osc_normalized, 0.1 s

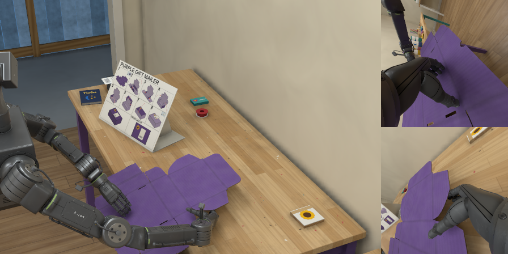R 662 -155 844, -9 98 -20, 93 1 -38, 81, tips 13 -11 103, 18 87 105, 4 90 105, -10 91 102, -24 88 86. L 423 59 780, 51 6 -86, -13 99 0, 77, tips 13 5 104, 19 -87 103, 3 -83 105, -10 -84 102, -23 -82 89. Base. Camera -15 -1616 2118, 35 79 -50, 92 -40 0

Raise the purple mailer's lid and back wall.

[0.002, 0.002, 0.001, 0.000, 0.000, 0.000, -1.00, 0.000, 0.000, 0.000, 0.000, 0.000, 0.000, 0.000, 0.000, 0.000, 0.000, 0.000, 0.000, 0.000, 0.000, 0.000, 0.102, -0.002, 0.049, 0.006, -0.044, 0.000, -0.87, 0.000, 0.000, 0.000, -0.002, 0.008, 0.002, 0.000, 0.000, 0.000, 0.000, 0.000, 0.000, 0.000, 0.000, 0.000, 0.000, 0.000, 0.000]
